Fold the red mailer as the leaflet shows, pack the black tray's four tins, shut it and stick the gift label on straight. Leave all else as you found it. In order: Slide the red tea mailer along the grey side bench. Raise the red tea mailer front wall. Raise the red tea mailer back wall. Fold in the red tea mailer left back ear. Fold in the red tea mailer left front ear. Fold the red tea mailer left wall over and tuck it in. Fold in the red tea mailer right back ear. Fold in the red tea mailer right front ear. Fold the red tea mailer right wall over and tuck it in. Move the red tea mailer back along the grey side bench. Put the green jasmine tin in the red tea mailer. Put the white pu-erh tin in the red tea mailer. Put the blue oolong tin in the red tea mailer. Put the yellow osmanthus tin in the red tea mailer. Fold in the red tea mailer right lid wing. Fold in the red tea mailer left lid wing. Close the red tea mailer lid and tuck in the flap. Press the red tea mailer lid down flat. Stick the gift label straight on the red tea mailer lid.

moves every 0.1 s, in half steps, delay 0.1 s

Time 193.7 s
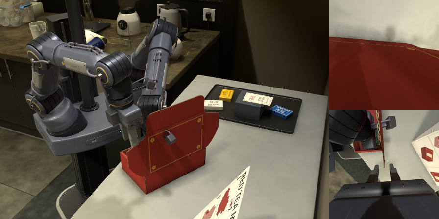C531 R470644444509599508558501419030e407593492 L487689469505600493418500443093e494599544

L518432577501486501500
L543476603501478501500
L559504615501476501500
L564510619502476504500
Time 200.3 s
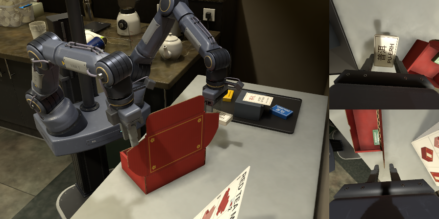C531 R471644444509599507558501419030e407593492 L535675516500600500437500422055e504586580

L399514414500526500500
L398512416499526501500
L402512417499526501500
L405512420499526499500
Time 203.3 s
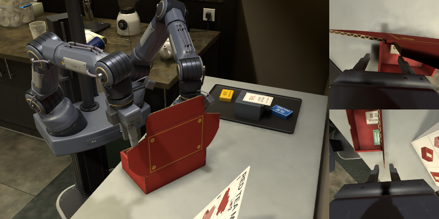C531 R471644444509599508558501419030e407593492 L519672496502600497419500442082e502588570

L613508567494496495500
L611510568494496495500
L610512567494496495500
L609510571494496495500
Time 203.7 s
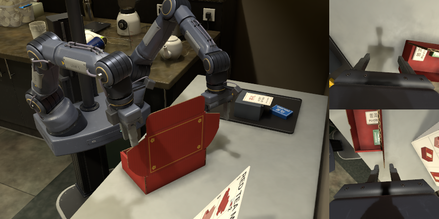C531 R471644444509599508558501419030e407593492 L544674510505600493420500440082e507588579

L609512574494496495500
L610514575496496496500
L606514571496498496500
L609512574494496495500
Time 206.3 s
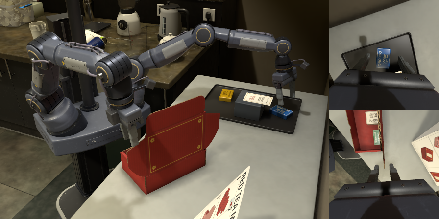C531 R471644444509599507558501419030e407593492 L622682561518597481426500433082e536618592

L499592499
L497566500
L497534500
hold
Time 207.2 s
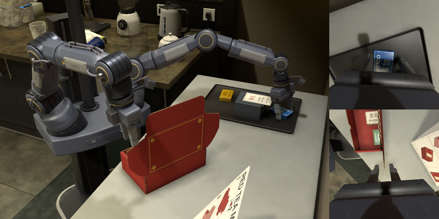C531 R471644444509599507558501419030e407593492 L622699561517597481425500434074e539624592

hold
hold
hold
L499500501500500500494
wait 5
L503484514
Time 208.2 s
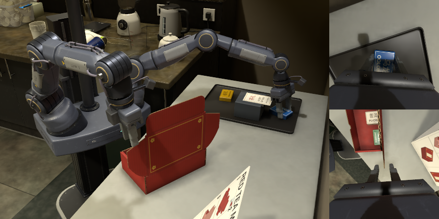C531 R471644444509599507558501419030e407593492 L622699561517597481425500434055e539624592

L508468527
L511454535
L508446532
L505430521
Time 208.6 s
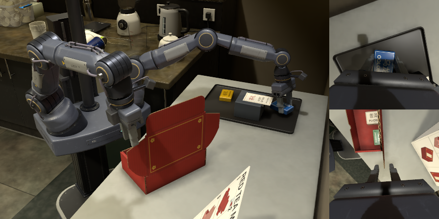C531 R471644444509599507558501419030e407593492 L624692566517597481425500433055e538623594

L496418504
L474422487
L449434472e462428511
L422466455500502500500
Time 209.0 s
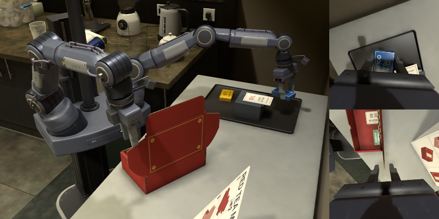C531 R471644444509599507558501419030e407593492 L623678567517597481425500434055e536618594

L399488439
L389502432500504500500
L390504433500504500500
L389506435
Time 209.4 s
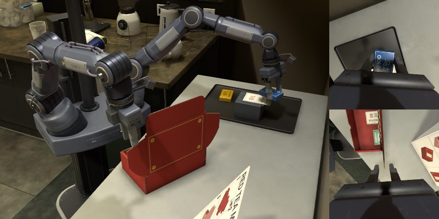C531 R471644444509599507558501419030e407593492 L604674555517597480424500435055e523600597

L389506435499504501500
L389504435
L389504432
L387504430501504501500
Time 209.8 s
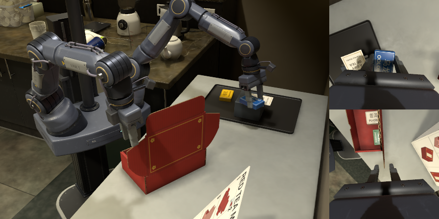C531 R471644444509599507558501419030e407593492 L581675541517596480423500436055e513590596

L390504433
L390504433500504500500
L392504435
L389504432500504500500
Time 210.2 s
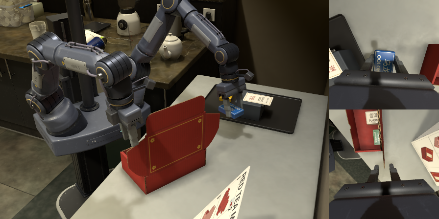C531 R471644444509599507558501419030e407593492 L558675526516597480422500438055e505585594

L392502435
L392504435499502501500
L390504433499504501500
L390504433
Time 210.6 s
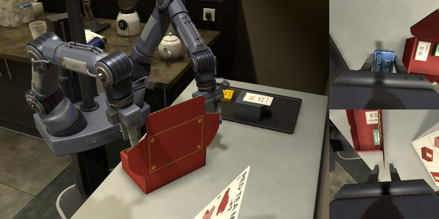C531 R471644444509599507558501419030e407593492 L532676510516597479420500440055e500583586

L390504433500502500500
L393506436500502500500
L389504432500504500500e484508441
L389504432
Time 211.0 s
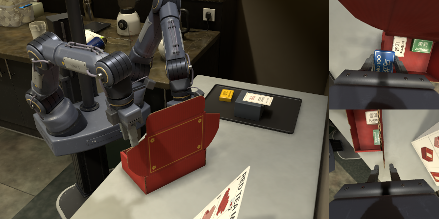C531 R471644444509599507558501419030e407593492 L512677497515597479419500441055e497583578

L393504433499504501500
L390504433
L397504437
L434502463499502499500
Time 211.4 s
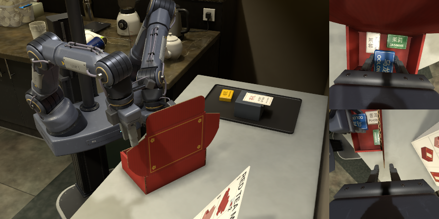C531 R471644444509599507558501419030e407593492 L489678482514597479418500443055e491585563

L474500487
L499500501
hold
hold
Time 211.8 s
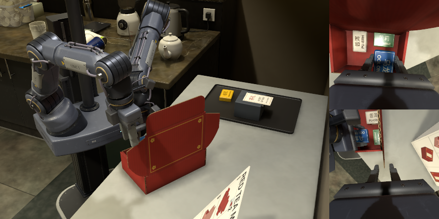C531 R471644444509599507558501419030e407593492 L480678477515596478417500444055e488586558

hold
L502502504
hold
hold
hold
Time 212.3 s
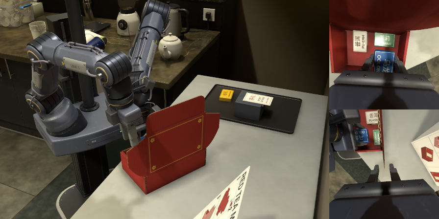C531 R470644444509599508558501419030e407593492 L481678478515597478417500444055e488586558

L500542503
L502582504
L500592503
L500574500
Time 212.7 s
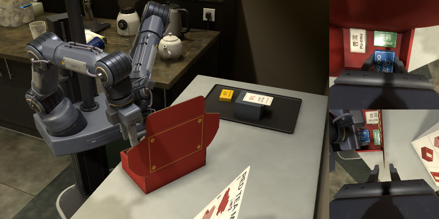C531 R471644444509599508558501419030e407593492 L481686478515597479417500444055e488588555

L503554497
L507538493500500500510
L504518493500500500509
hold
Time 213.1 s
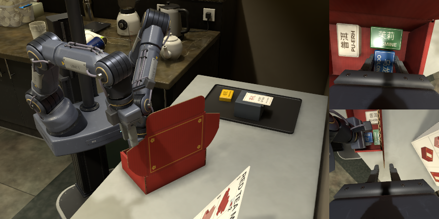C531 R471644444509599507558501419030e407593492 L482699477515597479417500444055e487593548

hold
hold
hold
hold
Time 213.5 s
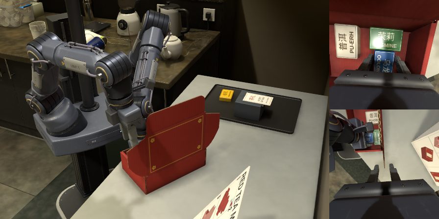C531 R470644444509599508558501419030e407593492 L482699476515597479417500444064e487593548

hold
L499458504
L499414507500500500540
L501386517499498501540
L511392532501496501540
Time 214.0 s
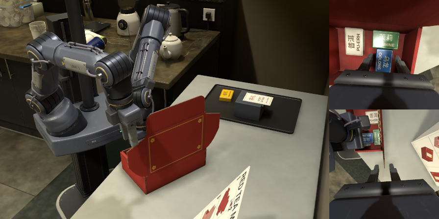C531 R470644444509599508558501419030e407593492 L482688477515597479417500444064e488590552

L535432562503492503540e523468578
L559474593504488504500
L572502611503484506500
L572508611503484506500
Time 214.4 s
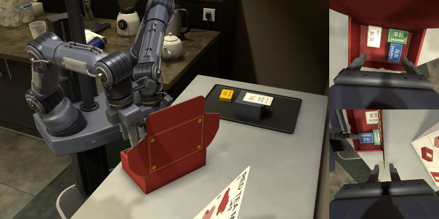C531 R471644444509599508558501419030e407593492 L491675492514597481421499438108e491583569

L570508606506484505500
L572508608506484505500
L570510609504484504500
L570510609504484504500
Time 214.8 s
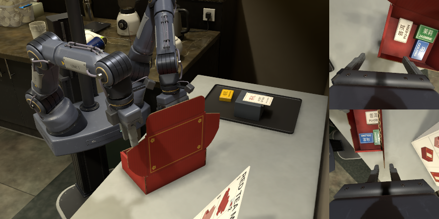C531 R471644444509599508558501419030e407593492 L506677515512598485429498430110e494579588

L572508608506484505500
L573508609506484505500
L569508605504484504500
L570508609504484504500
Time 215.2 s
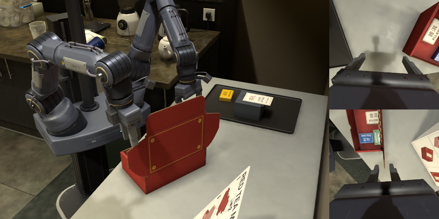C531 R471644444509599508558501419030e407593492 L521678537509599489438497422110e491578603

L570508609504484504500
L572508608504484504500
L570508606506484505500
L572508608506484505500
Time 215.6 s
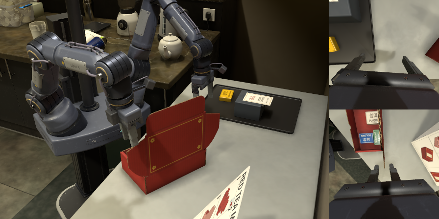C531 R471644444509599508558501419030e407593492 L538680563506600493449497414110e487577611

L570508606504484504500
L572508608504484504500
L570508606504486504500
L572508611504484504500
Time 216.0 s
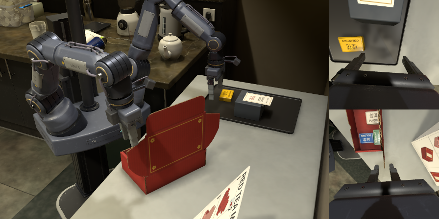C531 R471644444509599507558501419030e407593492 L552681583503600496458498409110e489578610

L570508606504484504500
L566508600504486504500
L541506565503490503500
L514502524503496500500
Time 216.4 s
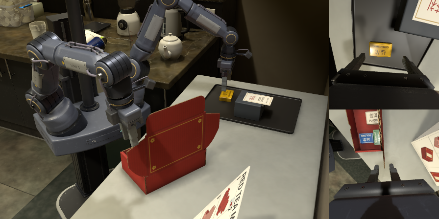C531 R471644444509599507558501419030e407593492 L566683604500600499468499405110e499582606

hold
hold
hold
hold
hold
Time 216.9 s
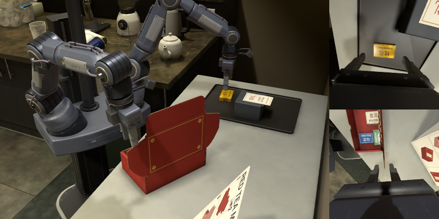C531 R471644444509599507558501419030e407593492 L567683605500600500468500405110e500582606

L496502499
hold
hold
hold
L500544500
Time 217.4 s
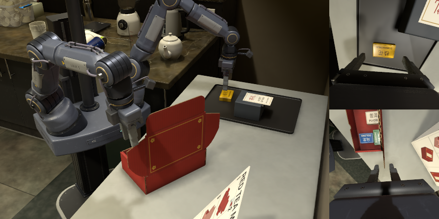C531 R471644444509599507558501419030e407593492 L566683605500600500468500405110e500582606

L500584500
L499588501
L499568501
L499538501
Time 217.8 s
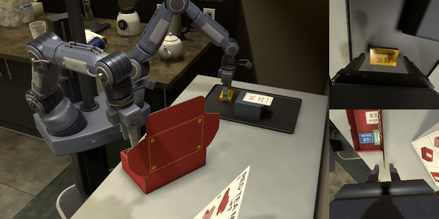C531 R471644444509599507558501419030e407593492 L566697605500600500468500405110e507586604

hold
hold
L497500500500500500469
hold
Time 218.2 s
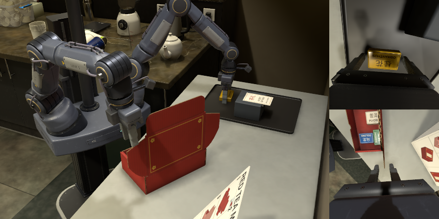C531 R471644444509599507558501419030e407593492 L567700605500600500468500405110e510588603

hold
hold
hold
hold
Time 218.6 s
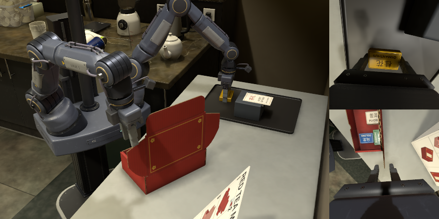C531 R471644444509599507558501419030e407593492 L566700605500600500468500405084e510588603

hold
L499500501500500500494
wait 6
L500454500
L497408497
L488388486499502499500
L476406470500506500500
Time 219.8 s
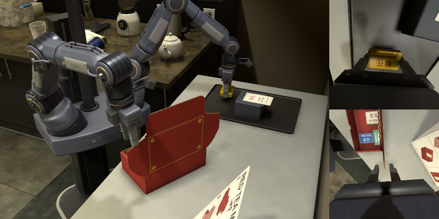C531 R471644444509599507558501419030e407593492 L567690605500600500468500405084e504584604

L457442438500512500500
L439478407500518500500
L428500395500518500500
L428502395499518501500
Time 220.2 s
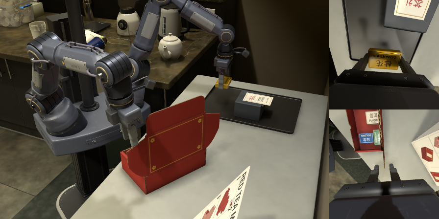C531 R471644444509599507558501419030e407593492 L558677592501600500461500408084e492579608

L428502395499520501500
L430504394500520500500
L427504391500520500500
L428502395499518501500
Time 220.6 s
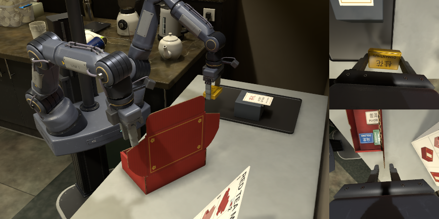C531 R471644444509599507558501419030e407593492 L543678569500600500448500415084e489578609

L427502394499518501500
L428502392500518500500
L431504395500518500500
L430504394497520500500
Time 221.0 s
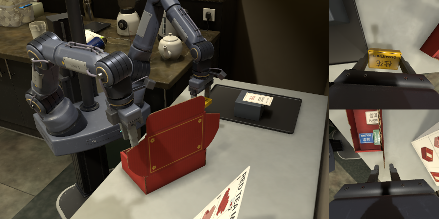C531 R471644444509599507558501419030e407593492 L528678546500600501437501422084e492578602

L427502394497520500500
L430502396499518501500
L428502392499518501500
L430502394500518500500
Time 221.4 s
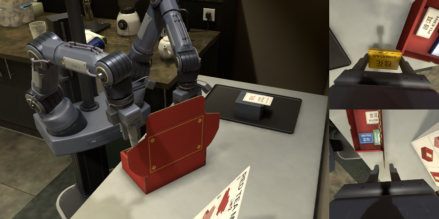C531 R471644444509599507558501419030e407593492 L513678524500600500427500432084e496580589

L428502395499520499500
L433502402499518499500e500524421
L458502439499512501500e501518452
L484502479499504501500
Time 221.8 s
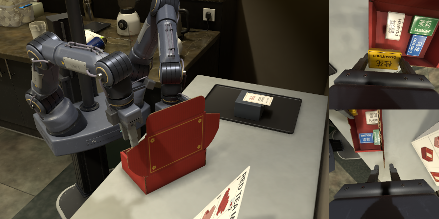C531 R471644444509599507558501419030e407593492 L499679501501600500418501442084e496584571

hold
hold
hold
hold
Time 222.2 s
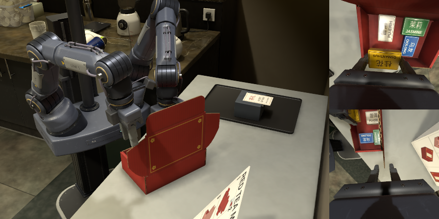C531 R471644444509599507558501419030e407593492 L497679499500600500417500444084e496585569

L502500504
hold
hold
hold
L500544503
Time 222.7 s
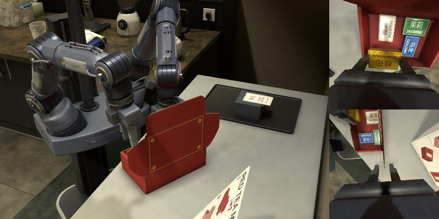C531 R471644444509599508558501419030e407593492 L497679499500600500417500444084e496585569

L500584503
L501592501
L500574500
L501554496
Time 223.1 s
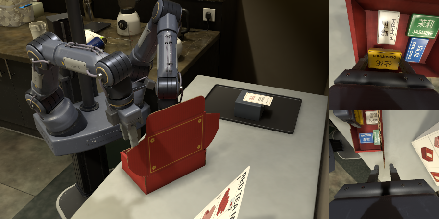C531 R471644444509599508558501419030e407593492 L497692499500600500417500444084e498589563

L504538493500500500510
L505520494500500500509
hold
hold
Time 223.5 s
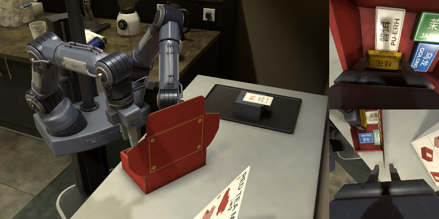C531 R471644444509599507558501419030e407593492 L498700498500600500417500444092e499592558

hold
hold
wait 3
L497458503
L497414503
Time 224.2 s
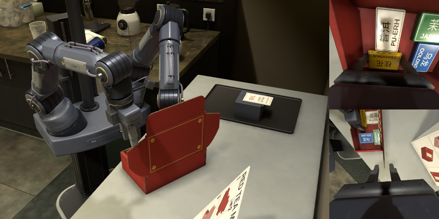C531 R471644444509599507558501419030e407593492 L498700498500600500417500444093e499592558

L497384506499502499500
L500380508497508500460
L519394509492524503460
L540418507486542503460
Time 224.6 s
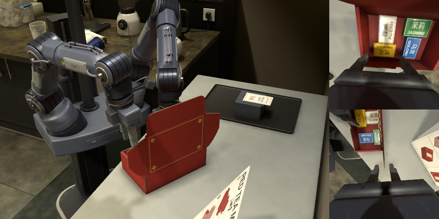C531 R470644444509599508558501419030e407593492 L498676499500600498415499448092e496584573

L555440505483554503460
L557452504480560504460
L558458505479560505500
L558458505479560505500
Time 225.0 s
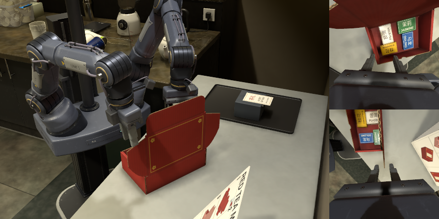C531 R471644444509599508558501419030e407593492 L510663500494599486401492485043e501583583

L558460502480560504500
L559460501479560502500
L558464499479560505500
L558468494479562505500
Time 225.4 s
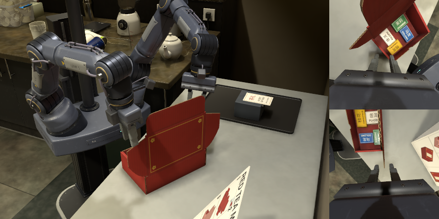C531 R471644444509599507558501419030e407593492 L521655500484596477403490524030e505585586

L559476484480560504500
L559480475479560502500
L558486470477560504500
L554490466480558504500
